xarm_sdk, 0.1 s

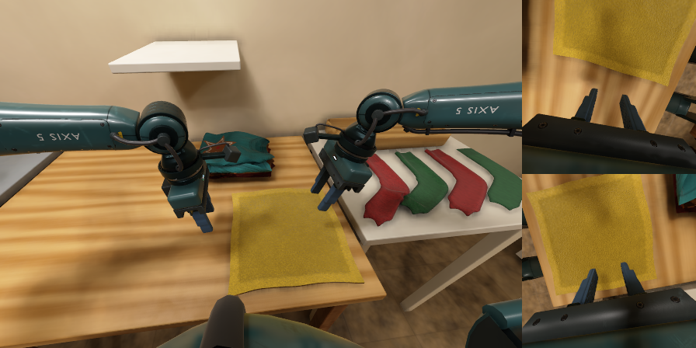R 405 -188 859, 1 29 -96, 100 -3 0, 42. L 391 64 849, -1 -12 -99, -100 1 1, 41. Base. Head -8 40. Camera 113 -12 1190, 76 -11 -64, -14 -99 0
right.set_servo_cartesian([404.7, -187.6, 858.5, 179.8, -16.7, 88.2])
right.set_gripper_position(327)
left.set_servo_cartesian([390.9, 63.7, 848.7, 179.4, -7.2, -90.5])
left.set_gripper_position(318)
base.move(0.0, 0.0, 0.0)
head.move(-7.9, 40.1)

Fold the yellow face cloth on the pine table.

right.set_servo_cartesian([392.3, -205.0, 841.8, 179.9, -13.2, 88.1])
right.set_gripper_position(316)
left.set_servo_cartesian([387.2, 38.3, 834.2, 179.3, -8.1, -90.8])
base.move(0.0, 0.1, 0.0)
head.move(-7.9, 40.2)
